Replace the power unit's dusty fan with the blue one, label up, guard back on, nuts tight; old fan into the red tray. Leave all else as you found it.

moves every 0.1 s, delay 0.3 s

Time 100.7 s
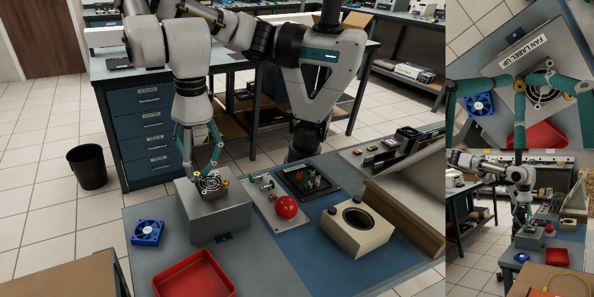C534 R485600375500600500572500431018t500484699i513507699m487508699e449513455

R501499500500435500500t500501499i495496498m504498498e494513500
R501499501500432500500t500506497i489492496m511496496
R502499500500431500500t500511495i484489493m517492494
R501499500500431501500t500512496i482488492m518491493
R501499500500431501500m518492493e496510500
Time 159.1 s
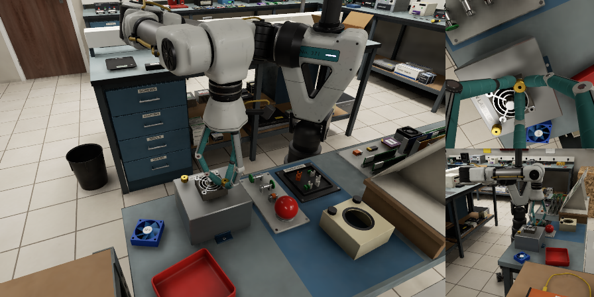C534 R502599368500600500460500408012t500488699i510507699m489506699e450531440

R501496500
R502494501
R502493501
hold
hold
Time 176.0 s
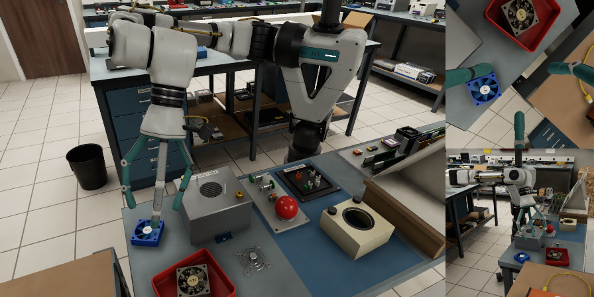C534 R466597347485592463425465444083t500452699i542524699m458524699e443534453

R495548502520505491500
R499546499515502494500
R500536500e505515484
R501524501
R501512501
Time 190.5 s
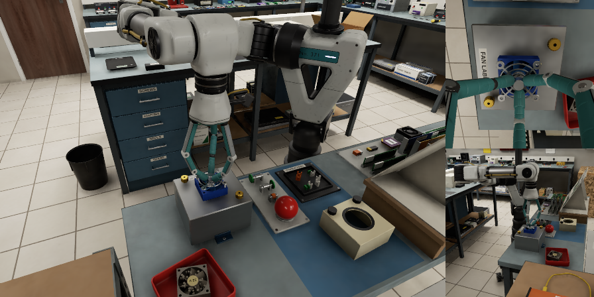C534 R493598371497600497489497401012t500486699i511505699m491505699e447529447

R501506500
R502504500
hold
hold
R501500500500499500500t500504499i495497498m505496498
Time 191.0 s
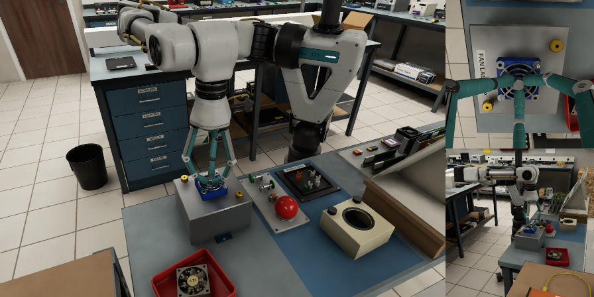C534 R493601371497600497489497401012t500486699i511505699m491505699e446530447

R501499500t500501500i498499500m502499500
Rt500499500i501500500m499500500
R501498501t500499500i501501500m499501500
R501494501t500498500i502501500m499501500
R502489500t500497500i502501500m498501500
R506486498i502501500
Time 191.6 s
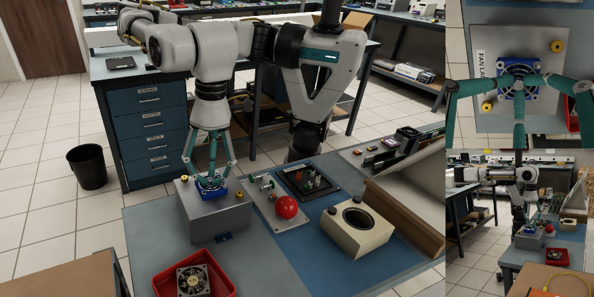C534 R493601371497600497489497401014t500484699i512505699m489505699e446531447

R513487496500501500500t500499500i503502500m496503500
R523494492501501499500i503503500m496503500
R531501488501502498500
R536507485502501498500t500499500
R535510486501501498500e514502475
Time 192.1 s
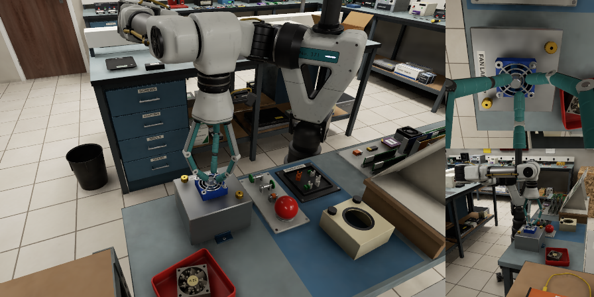C534 R495597370497600497489497401022t500481699i515508699m486508699e447529446

R527510490501501498500
R517510495
R508507498
hold
hold
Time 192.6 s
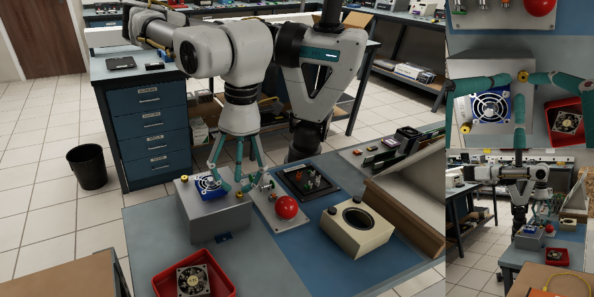C534 R509600365500600500487500401026t500481699i517509699m484509699e453529435

hold
hold
R501503500
R500507499500501501500
R500510500
R501510500
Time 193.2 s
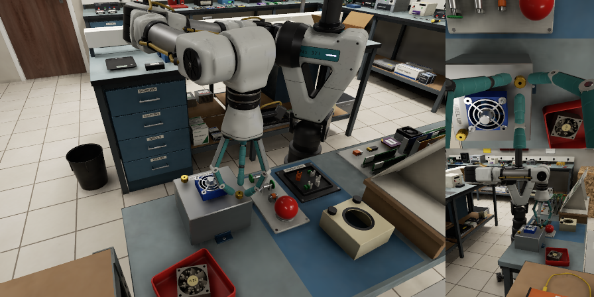C534 R510602365500600500487500401026t500481699i517509699m484509699e454530434

R502507500500500500500
hold
hold
Rt500501500i498499500m502499500
Rt500503500i497498500m504498500
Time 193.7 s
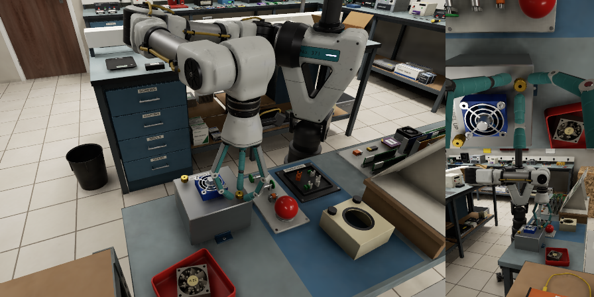C534 R509605365500600500486500401026t500481699i517509699m484509699e454532434

Ri497498500
Rt500503500i497498500m504498500
Rt500503500i497498500m504498500
Rt500503500i497498500m504498500
Rt500499500i500501500m501500500
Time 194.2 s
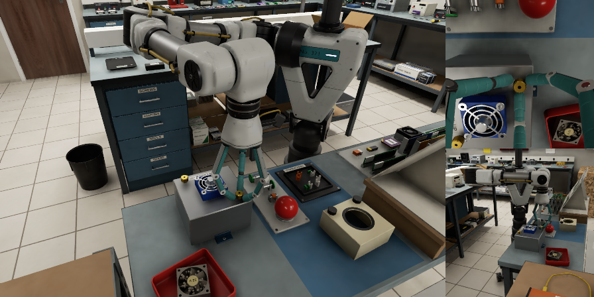C534 R510606364500600500486500401018t500483699i514508699m487507699e454532433

Rt500503499i495497498m505497498
Rt500506498i491495496m508495496
Ri492496497
Rm508496497
hold
Ri492496498
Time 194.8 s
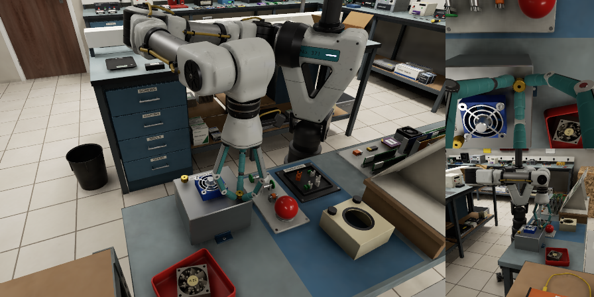C534 R510606364500600500486500401014t500485699i512506699m490506699e454532433

hold
R501498501
R500493501500499500500
R498487502500495500500
R493480504500485500500
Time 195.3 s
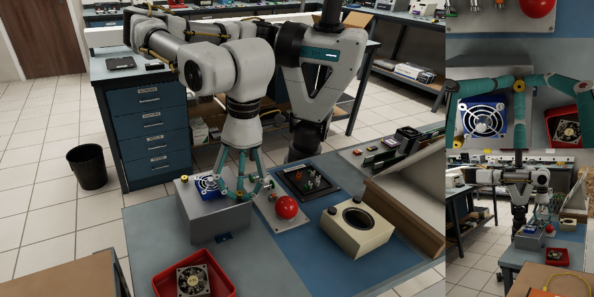C534 R510606364500600500486500401013t500486699i512506699m490506699e454532433

R487476507500475500500
R483477508501470500500
R483482508501471500500
R488491506501478500500
R494498504500487500500
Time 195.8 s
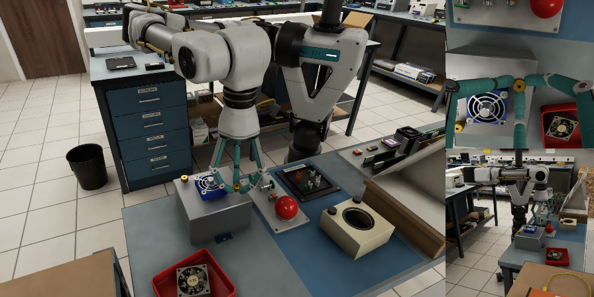C534 R506599366500600500506500400013t500486699i512506699m490506699e452530437

R498501502500493501500
hold
hold
R501499500500500500500
hold
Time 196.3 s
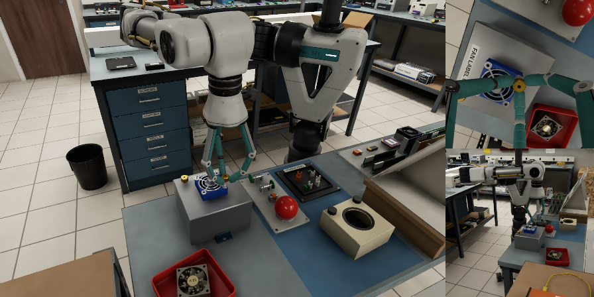C534 R502596368500600500531500405013t500486699i512506699m490506699e450531440

hold
R502499501
hold
R502501501
R502503500
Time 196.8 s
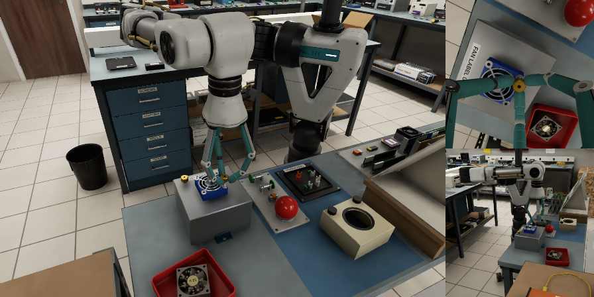C534 R501597368500600500532500405013t500486699i512506699m490506699e450531439

R502503500
R502502500
R502502500
R502504501
R501505501e498501503
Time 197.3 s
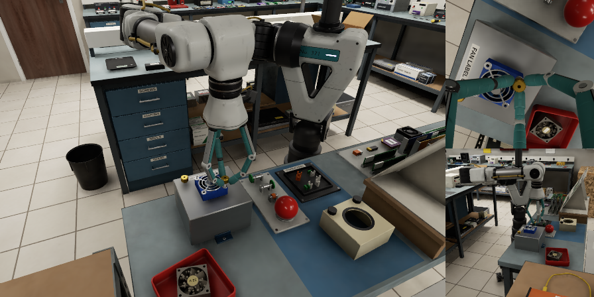C534 R502598368500600500532500405013t500486699i512506699m490506699e450532439

R501504501
hold
hold
R502500500500514500500
R501500500500529500500t500509497i487493494m512493495
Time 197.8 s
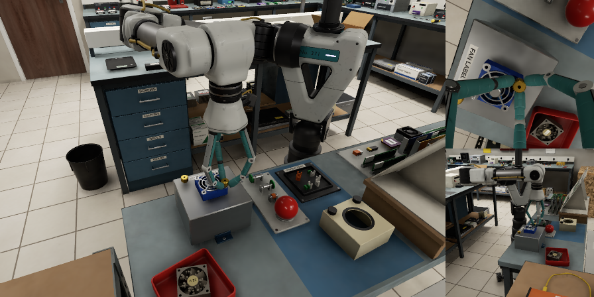C534 R502600368500600500532500405013t500486699i511506699m490506699e450532440

R501499501500547500500t500512496i483491493m516490494
R501499501499558500500e499495504
R501499501499565500500
R501499501500568500500e500491504
R501499501500569500500
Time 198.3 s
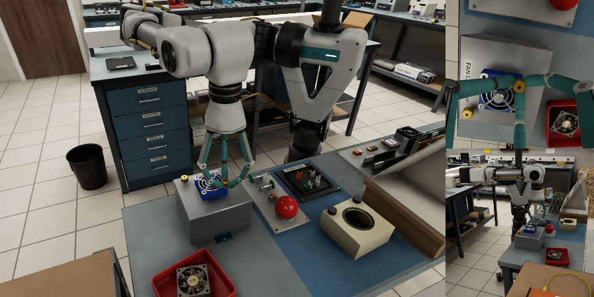C534 R501600368500600500495500400012t500486698i511506699m490506699e450531440

R501499501500569500500
R502499502500569500500e501493503
R502499502500569500500
R502499501500568500500e501490504
R502499501500568500500
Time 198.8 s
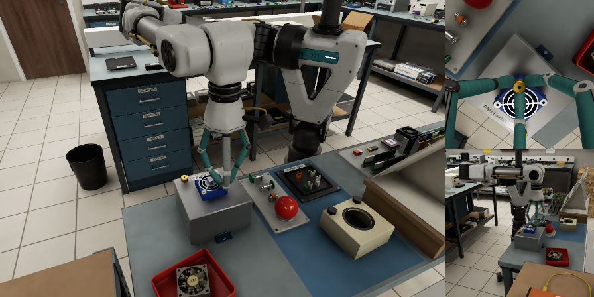C534 R501600368500600500412500452012t500487698i511506699m490506699e450527441

R502499501500569500500
R502499501500569500500e502490503
R503499501500569500500
R503499501500569500500
R503499501500569500500i482492493e504488502
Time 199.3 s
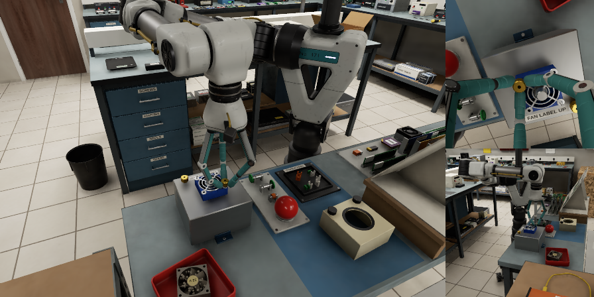C534 R501600368500600500414500551012t500487698i511506699m490506699e451523442

R502499500500568500500
R502499500500568500500
R502499500500569500500
R502499500500569500500e506487501
R502499500500569500500
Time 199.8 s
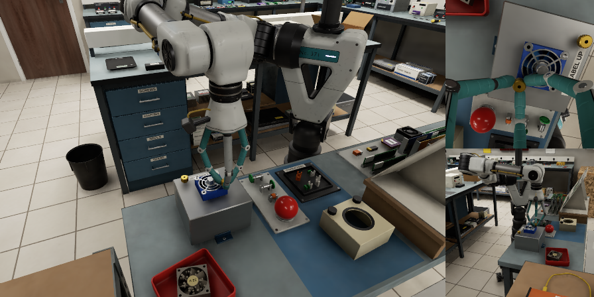C534 R502600368500600500510500599012t500486698i511506699m490506699e454517442

R502499500500569500500
R502499500500569500500
R502499500500569500500e508486500
R502499500500568500500
R501499500500568500500
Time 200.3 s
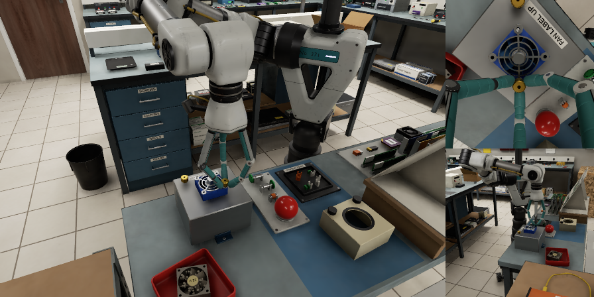C534 R502600368500600500586500551012t500486698i511506699m490506699e456512443

R501499500500567500500
R501498500500560500500e510484501
R501498500500549500500
R501498500500531500500
hold
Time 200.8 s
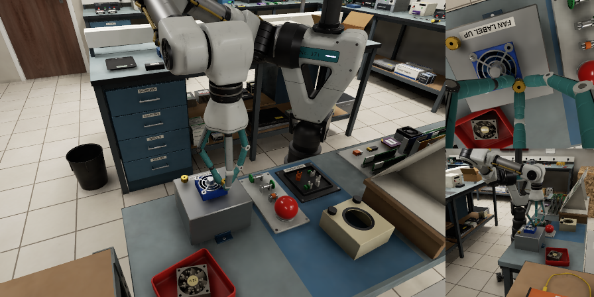C534 R502600368500600500588500453012t500486698i510506699m490506699e459505443

hold
hold
hold
Rt500506498i492496497m508495497
R501497501t500500499i499500500m500500501
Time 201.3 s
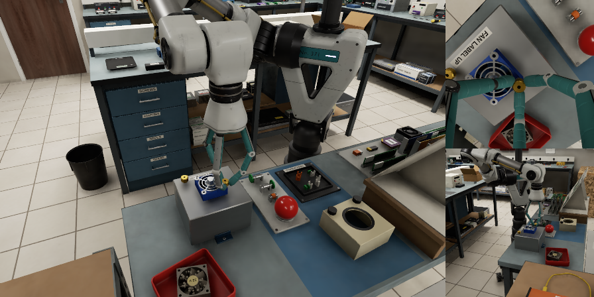C534 R502600368500600500566500425012t500486698i510506699m490506699e462501444

Rt500499500i501500500m499500500
R501497502500498500500t500499500i501501500m499501500
R502497501500486500500t500498500i501501499m499501499
R502497501500472500500t500497500i502501499m498501499
R502498500500454500500t500498500i502501500
R501498500500442500500t500501500
R501499500500435501500t500500501i502501501m497502500
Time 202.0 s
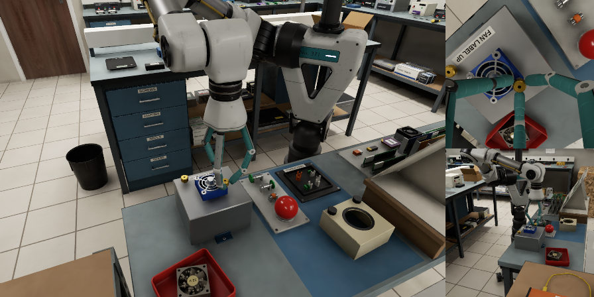C534 R502599368500600500573500431018t500484698i513508699m487507700e462501444

R501499501500433501500t500499501i502501500e490517499
R502499501500432501500t500498501i502501500
R502499500500431500500
R501499500500431500500e492516499
R501499500500431500500
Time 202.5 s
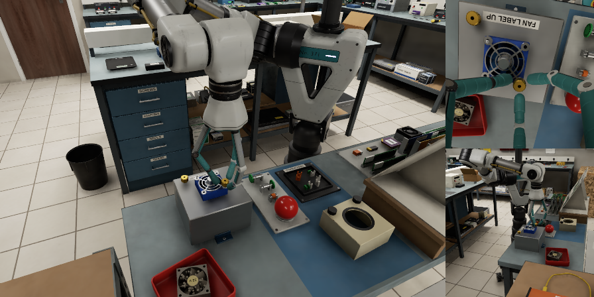C534 R502599368500600500599500513024t500482699i516509699m483509699e458508444

R502499501500431501500
R502499501500431500500
R502499501500432500500e494514499
R501499500500432500500
R501499500500432500500
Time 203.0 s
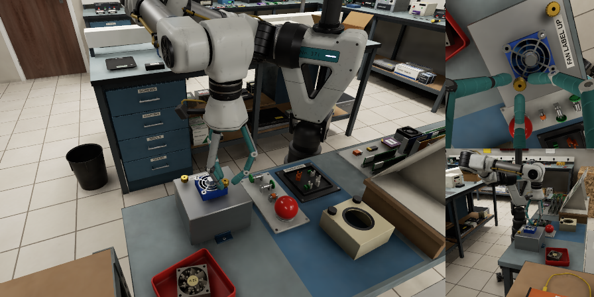C534 R502599368500600500539500592025t500481700i516510699m483510699e455514443

R501499500500431500500
R501499500500431500500e495512500
R502499501499431500500
R502498501499431500500
R502499501500431500500
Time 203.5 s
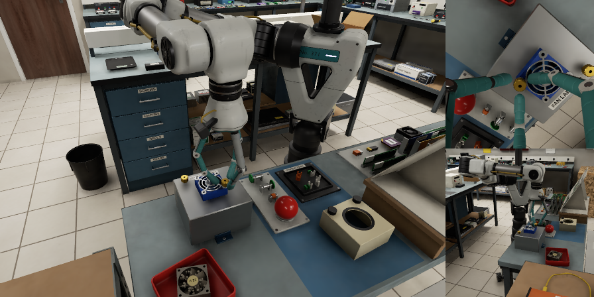C534 R502599368500600500441500581025t500481700i516510699m483510699e452520442

R501499500500431501500e496512499
R501499500500432501500
R502499501500432500500e497508499
R502499500500432500500
R501499500500431500500
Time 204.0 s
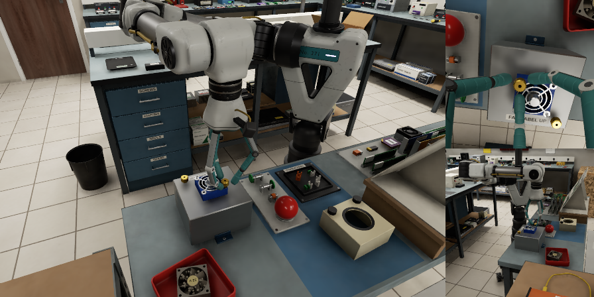C534 R502599368500600500401500490025t500481700i516510699m483510699e451525441

R501499500500431500500
R502500501500431500500e498509499
R502501500500433500500t500503500i498499500m502499500
R501501500500441501500t500505500i497498500m504498500
R501501500500454501500t500505500i497498500m504498500
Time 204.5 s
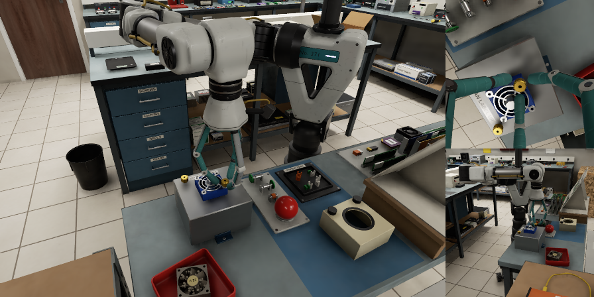C534 R502599368500600500458500409025t500481700i516510699m483510699e450529440

R501500500500483500500t500505500i497498500m504498500
R502500501500513500500t500501500i497498500m504498500
R502500500500541500500i497498501m501500500e500496502
R502500500500557500500t500502499i500501500m501499499
R502499500500565500500t500508497i494497497m507494497
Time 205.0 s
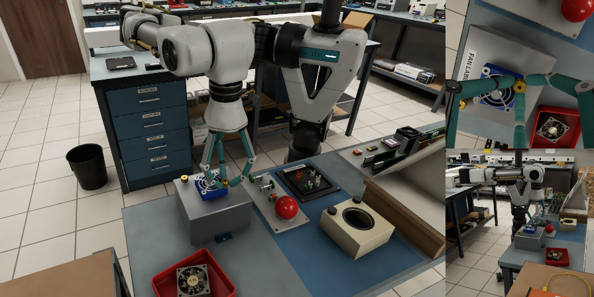C534 R502599368500600500521500402016t500486700i513507699m487507700e450532440

R501499501500568500500t500512496i488494495m513490495e500491504
R501499501500569500500t500515495i483491493m518487492
R502498500500569500500m516488493
R502498500500569500500
R501499500500569500500e502492502
